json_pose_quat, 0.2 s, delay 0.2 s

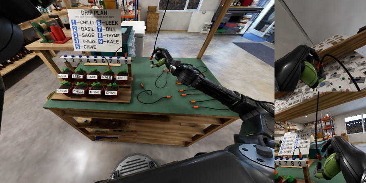R 563 -197 231, 62 67 -40, 74 -34 58, 20, tips 17 23 106, 17 71 108, 6 44 74, -10 40 66, -21 39 60. L 609 -156 671, 86 -51 -1, -1 0 -100, 2, tips 18 -33 107, 19 -56 108, 7 -45 62, -10 -43 56, -22 -42 50. Base. Camera 100 -19 494, 65 -14 -74, -21 -98 0
{"right": {"position": [0.563, -0.197, 0.231], "rotation": [0.040, -0.611, -0.572, -0.546], "gripper": 0.020, "thumb": [0.017, 0.023, 0.106], "index": [0.017, 0.071, 0.108], "middle": [0.006, 0.044, 0.074], "ring": [-0.010, 0.040, 0.066], "little": [-0.021, 0.039, 0.060]}, "left": {"position": [0.609, -0.156, 0.671], "rotation": [0.350, -0.352, 0.616, -0.612], "gripper": 0.002, "thumb": [0.018, -0.033, 0.107], "index": [0.019, -0.056, 0.108], "middle": [0.007, -0.045, 0.062], "ring": [-0.010, -0.043, 0.056], "little": [-0.022, -0.042, 0.050]}, "base": [0.000, 0.000, 0.000]}

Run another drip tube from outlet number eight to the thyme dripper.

{"right": {"position": [0.564, -0.193, 0.232], "thumb": [0.017, 0.022, 0.106], "middle": [0.007, 0.043, 0.074]}, "left": {"position": [0.608, -0.157, 0.671], "gripper": 0.000, "thumb": [0.019, -0.040, 0.104], "index": [0.021, -0.047, 0.103], "middle": [0.007, -0.045, 0.063]}}
